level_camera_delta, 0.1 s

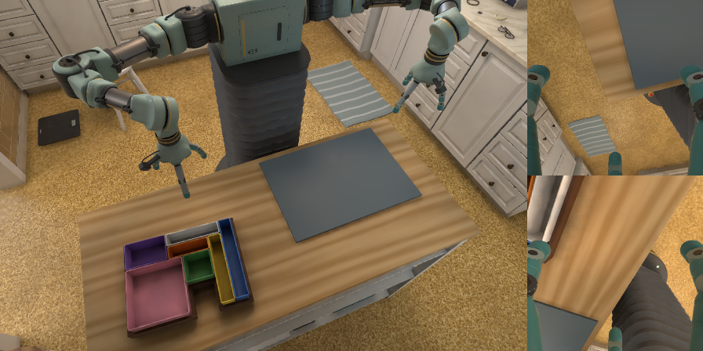R -245 771 532, 0 100 0, -29 0 96, 142, tips 0 -82 147, 71 41 146, -71 41 146. L 482 721 779, 0 100 0, -82 0 -57, 142, tips 0 82 147, 71 -41 147, -71 -41 147. Base. Camera 945, -1 83 56, 100 1 0

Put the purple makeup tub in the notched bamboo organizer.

done
